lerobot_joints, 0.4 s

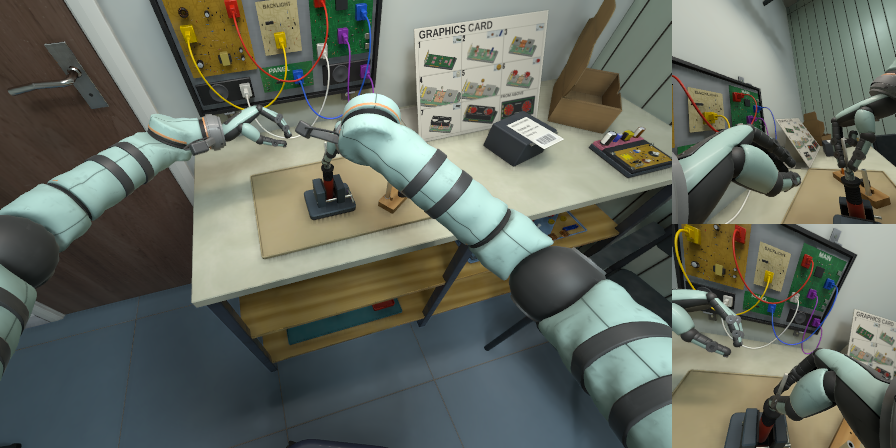R joints 77 16 -39 78 49 -87 101, 663 75 137, 12 45 -88, 99 -16 6, 0, tips 13 31 104, 14 46 106, 5 38 53. L joints 72 52 -54 56 -32 53 113, 700 166 151, 0 -82 -57, -77 36 -52, 7, tips 13 -30 105, 18 -49 106, 4 -49 106. Torso joints 144. Camera 216 9 513, 60 7 -79, 9 -100 -2
{"right_j1.pos": 76.6, "right_j2.pos": 15.7, "right_j3.pos": -39.2, "right_j4.pos": 78.3, "right_j5.pos": 49.3, "right_j6.pos": -86.9, "right_j7.pos": 101.4, "right_grip.pos": 0, "right_thumb_x.pos": 13.1, "right_thumb_y.pos": 31.3, "right_thumb_z.pos": 104.1, "right_index_x.pos": 13.6, "right_index_y.pos": 46.5, "right_index_z.pos": 105.7, "right_middle_x.pos": 5.3, "right_middle_y.pos": 37.9, "right_middle_z.pos": 53.2, "left_j1.pos": 72.1, "left_j2.pos": 52.0, "left_j3.pos": -54.2, "left_j4.pos": 55.6, "left_j5.pos": -32.2, "left_j6.pos": 52.9, "left_j7.pos": 112.8, "left_grip.pos": 8, "left_thumb_x.pos": 12.9, "left_thumb_y.pos": -29.8, "left_thumb_z.pos": 104.7, "left_index_x.pos": 17.8, "left_index_y.pos": -49.0, "left_index_z.pos": 105.5, "left_middle_x.pos": 3.5, "left_middle_y.pos": -49.4, "left_middle_z.pos": 105.6, "t1.pos": 143.7}

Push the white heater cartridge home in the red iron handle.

{"right_j1.pos": 78.0, "right_j2.pos": 16.2, "right_j3.pos": -38.9, "right_j4.pos": 81.6, "right_j5.pos": 47.4, "right_j6.pos": -89.7, "right_j7.pos": 102.5, "right_grip.pos": 13, "right_thumb_x.pos": 13.0, "right_thumb_y.pos": 24.2, "right_thumb_z.pos": 104.1, "right_index_x.pos": 12.6, "right_index_y.pos": 54.5, "right_index_z.pos": 105.6, "right_middle_x.pos": 5.3, "right_middle_y.pos": 38.4, "right_middle_z.pos": 56.8, "left_j1.pos": 72.0, "left_j2.pos": 52.0, "left_j3.pos": -54.2, "left_j4.pos": 55.6, "left_j5.pos": -32.2, "left_j6.pos": 52.9, "left_j7.pos": 112.8, "left_grip.pos": 8, "left_thumb_x.pos": 13.0, "left_thumb_y.pos": -29.9, "left_thumb_z.pos": 104.7, "left_index_x.pos": 17.8, "left_index_y.pos": -48.7, "left_index_z.pos": 105.8, "left_middle_x.pos": 3.5, "left_middle_y.pos": -49.6, "left_middle_z.pos": 105.7, "t1.pos": 143.8}
